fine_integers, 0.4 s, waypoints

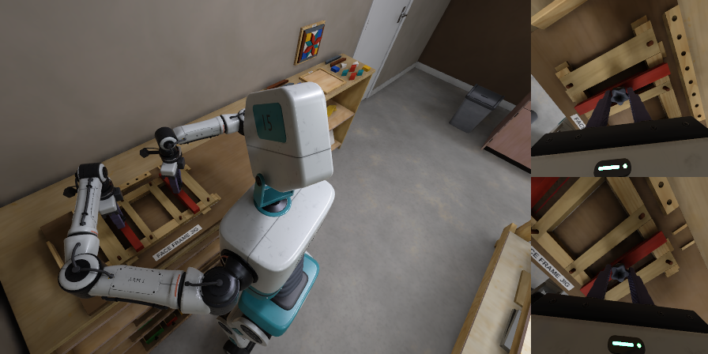R 508 -23 89, 0 -1 -100, 56 -83 1, 40. L 553 214 85, 0 0 -100, 88 -48 0, 38. Base. Camera -98 390 984, 30 -58 -76, -82 -56 11
50802,-2348,8923,29957,9246,-59,3978,55346,21413,8521,-27038,-15961,-13,3827,0,0,0

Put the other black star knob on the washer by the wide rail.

50873,-2389,8303,29964,9247,-64,19,55367,21376,8311,-27047,-15962,-27,2830,-1,-5,-4
